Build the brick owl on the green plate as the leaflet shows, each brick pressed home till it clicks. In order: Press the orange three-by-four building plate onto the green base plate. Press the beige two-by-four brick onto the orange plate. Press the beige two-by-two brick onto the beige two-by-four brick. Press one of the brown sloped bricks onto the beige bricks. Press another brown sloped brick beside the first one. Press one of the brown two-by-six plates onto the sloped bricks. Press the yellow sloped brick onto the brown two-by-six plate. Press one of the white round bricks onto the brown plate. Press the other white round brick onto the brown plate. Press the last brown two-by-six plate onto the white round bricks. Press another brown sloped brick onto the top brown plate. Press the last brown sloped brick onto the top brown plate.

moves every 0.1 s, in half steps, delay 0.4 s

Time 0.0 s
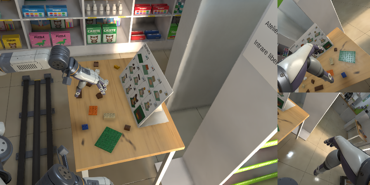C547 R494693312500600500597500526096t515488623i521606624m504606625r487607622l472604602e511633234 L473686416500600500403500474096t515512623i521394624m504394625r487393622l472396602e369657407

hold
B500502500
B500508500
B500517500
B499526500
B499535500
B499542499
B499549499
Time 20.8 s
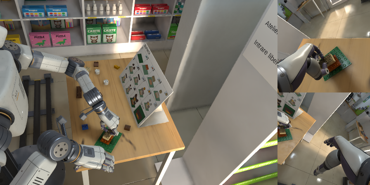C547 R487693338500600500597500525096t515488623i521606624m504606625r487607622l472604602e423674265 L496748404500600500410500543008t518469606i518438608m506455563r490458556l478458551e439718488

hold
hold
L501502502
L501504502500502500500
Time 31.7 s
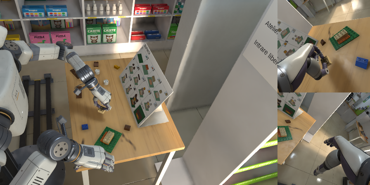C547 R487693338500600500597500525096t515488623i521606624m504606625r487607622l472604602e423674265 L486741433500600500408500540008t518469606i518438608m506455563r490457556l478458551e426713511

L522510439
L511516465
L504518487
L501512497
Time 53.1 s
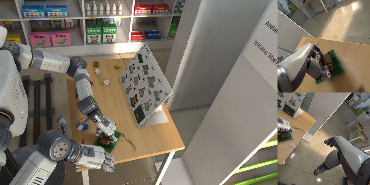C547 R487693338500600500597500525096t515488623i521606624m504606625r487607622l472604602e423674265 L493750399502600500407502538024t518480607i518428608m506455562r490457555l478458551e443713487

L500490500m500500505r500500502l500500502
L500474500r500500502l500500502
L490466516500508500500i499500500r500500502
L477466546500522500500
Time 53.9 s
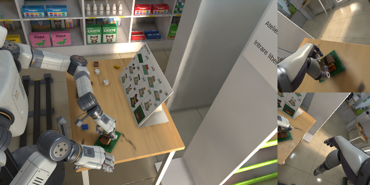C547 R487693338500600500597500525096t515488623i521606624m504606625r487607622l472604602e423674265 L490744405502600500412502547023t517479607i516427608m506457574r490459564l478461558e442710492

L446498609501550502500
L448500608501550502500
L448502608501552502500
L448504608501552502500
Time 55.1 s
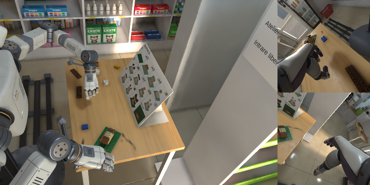C547 R487693338500600500597500525096t515488623i521606624m504606625r487607622l472604602e423674265 L459743469502600500495500600023t516479607i516427608m506457574r490460566l479461559e392693537

L448514608502550504500e476482506
L446516609502550504500
L449516605501548502500
L452516595501544502500
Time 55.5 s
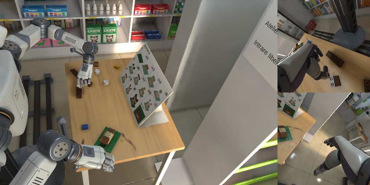C547 R487693338500600500597500525096t515488623i521606624m504606625r487607622l472604602e423674265 L446745494502600499536500593023t516479607i516427608m506457574r490460566l479461559e382690539

L461516581504538503500
L468516564504532503500
L477518546501522502500
L488520524501512502500
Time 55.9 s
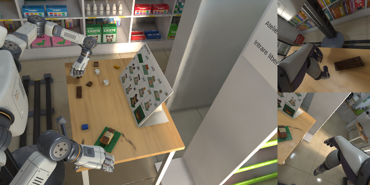C547 R487693338500600500597500525096t515488623i521606624m504606625r487607622l472604602e423674265 L436748515501600499564500577023t516479607i516427608m506457574r490460566l479461559e377687540

L497518511
hold
L500502500
hold
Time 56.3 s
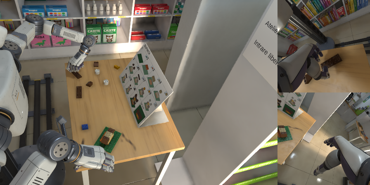C547 R487693338500600500597500525096t515488623i521606624m504606625r487607622l472604602e423674265 L432752523500600499574500568023t516479607i516427608m506457574r490460566l479461559e375687540

hold
L496510497t500498499i500502499
L495520496500502500500t500494499i501506498m500500499r500500498l500500499
L495526496t500498499i500502499m500499500r500499500l500501500
L499524498t501494499i501506498m500500498r500499498l500500499
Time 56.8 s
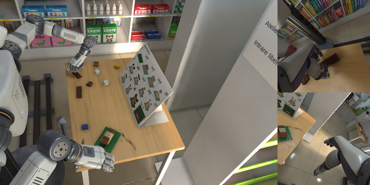C547 R487693338500600500597500525096t515488623i521606624m504606625r487607622l472604602e423674265 L432753523500600500574500568023t516479607i516427608m506457574r490460566l479461559e376687540

L500518500t500501500i500501500m500500501r500500501l500500501
L503512501t501496499i501506499m500500499r500500499l500500499
L500508500t500501501i500500501m500500501r500500501l500500501
Lt501495499i501504499m500500498r500500498l500500499
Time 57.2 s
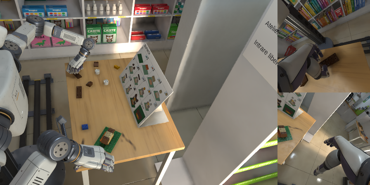C547 R487693338500600500597500525096t515488623i521606624m504606625r487607622l472604602e423674265 L431757522500600500574500567017t517475605i517432607m506456573r490459565l479461559e376688540

L500500500t500502501i499496501m500500501r500500501l500500501
hold
hold
hold
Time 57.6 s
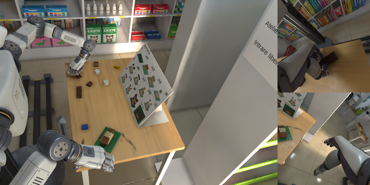C547 R487693338500600500597500525096t515488623i521606624m504606625r487607622l472604602e423674265 L431759522500600500574500567013t517473606i518435606m506457573r490460565l478461559e376689540

Lt500496501i500504501
Lt500495500
Li500505500
Li500505500
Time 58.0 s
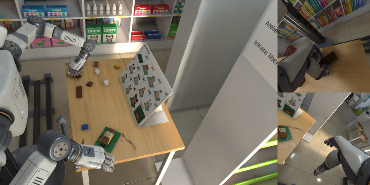C547 R487693338500600500597500525096t515488623i521606624m504606625r487607622l472604602e423674265 L431759522500600500574500567016t517475606i517432607m506457574r490460566l478461560e376689540

Lt500499500i500505500
Lt500503500i501505500
Lt500501500i500502499
Lt501496498i501504497m500500498r500500498l501500498
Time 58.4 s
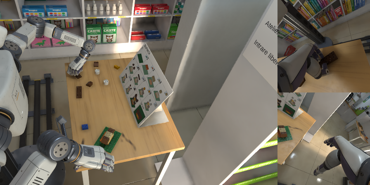C547 R487693338500600500597500525096t515488623i521606624m504606625r487607622l472604602e423674265 L431759522500600500574500567008t517470606i518437608m506457574r490460566l478461560e376689540

Lt501491496i501506496m500500497r500500497
Lt501490496i502507496m500500497l501499497
L501492497t501490496i502510496m500500497r500500497
L502480495500498500500i502511495m500500497r500500497l501500498
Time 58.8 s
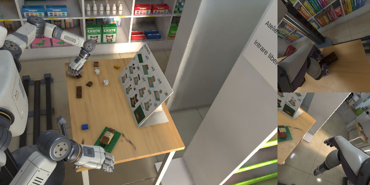C547 R487693338500600500597500525096t515488623i521606624m504606625r487607622l472604602e423674265 L431759522500600500574500567009t517471606i518439608m506457573r490460566l478461559e376689540

L510470481500490500500t500492497i501509496m500500497l500500498
L524466456500478500500t500495498i501507497m500500497r500500497l500500498
L539466428500466500500t500495497m500500497l500500498
L549470412500458500500m500500497r500499497l500499498e524500499
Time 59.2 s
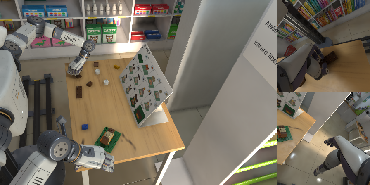C547 R487693338500600500597500525096t515488623i521606624m504606625r487607622l472604602e423674265 L432757522500600500574500567008t518470607i518438609m507456569r490460562l479460556e376688540

L553474403500454500500t500494496i501507496m500500497l500499498
L554478400499452498500t500493496i501508495m500499498r500499498l500499498
L555482397497450499500i502509495m500499498r499499498l500499498
L557482396497448499500t500492496i502510495
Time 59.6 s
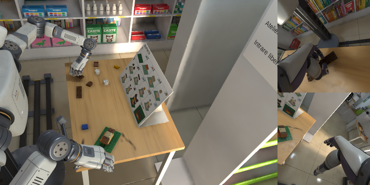C547 R487693338500600500597500525096t515488623i521606624m504606625r487607622l472604602e423674265 L439750509500600500557500582008t518470607i518438609m507456566r490460559l479460554e379688540

L557484396499450498500t500491495i502511494r499499499
L555486397499450498500r500498499e542510490
L556488395499450498500e550508488
L557488396499450498500
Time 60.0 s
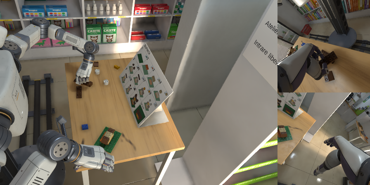C547 R487693338500600500597500525096t515488623i521606624m504606625r487607622l472604602e423674265 L452746485500600500521500598008t518469607i518438609m507455563r490458556l478458551e386691539

L557490396499450498500
L557490396499450498500
L557490396499450498500
L557492396499450498500
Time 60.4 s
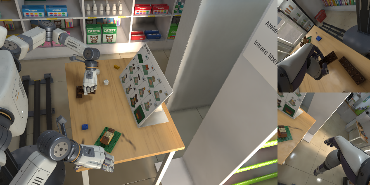C547 R487693338500600500597500525096t515488623i521606624m504606625r487607622l472604602e423675265 L462743466500600500490500599008t518469607i518438609m507455563r490457556l478458551e396693536

L558492395499450498500
L558494395500450500500
L557496396502450499500
L558496398501450497500
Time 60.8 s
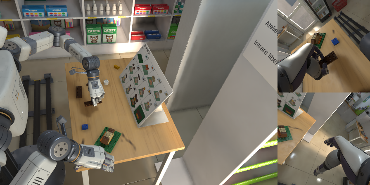C547 R487693338500600500597500525096t515488623i521606624m504606625r487607622l472604602e423675265 L475741442499600500452500587008t518469607i518438609m507455563r490457556l478458551e412697529

L555498402501452497500e583514408
L551500411501456497500
L542504424501462497500
L533508438500468500500
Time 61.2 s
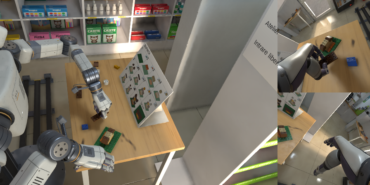C547 R487693338500600500597500525096t515488623i521606624m504606625r487607622l472604602e424674265 L485740423499600500427500569008t518469607i518438609m507455563r490457556l478458551e431701513

L523512461500480500500
L511518483502490499500
L503518496
hold
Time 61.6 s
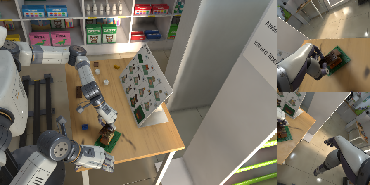C547 R487693338500600500597500525096t515488623i521606624m504606625r487607622l472604602e423674265 L494740407499600500411500546008t518469607i518438609m507455563r490457556l478458551e443704496

L500502500499500498500
hold
hold
L501500502497502499500
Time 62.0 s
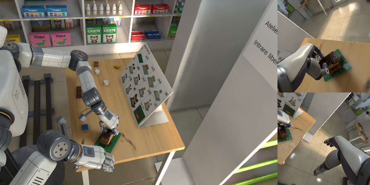C547 R487693338500600500597500525096t515488623i521606624m504606625r487607622l472604602e423674265 L496743404500600500409500542008t518469607i518438609m507455563r490457556l478458551e444705492

L501502502496502497500
L499506503496502497500
L498508501
L500508500
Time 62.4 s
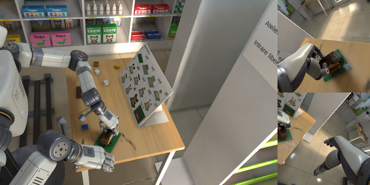C547 R487693338500600500597500525096t515488623i521606624m504606625r487607622l472604602e423674265 L496743404501600499409501542008t518469607i518438609m507455563r490457556l478458551e444706493

L502506499
L500504500
hold
L500502500
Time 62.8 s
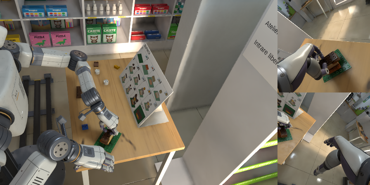C547 R487693338500600500597500525096t515488623i521606624m504606625r487607622l472604602e423674265 L496745405502600498410503543008t518469607i518438609m507455563r490457556l478458551e443707494

hold
L500502500
hold
L500504500
L500508500
L500514500
L500518500
L500524500
L500528500
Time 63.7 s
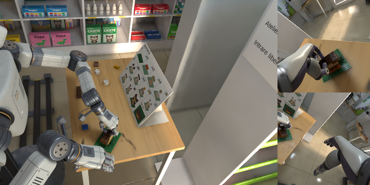C547 R487693338500600500597500525096t515488623i521606624m504606625r487607622l472604602e423674265 L496745404502600498410503543008t518469607i518438609m507455563r490457556l478458551e442707494

L500532500
L500534500
L500536500
L502536499505500509500
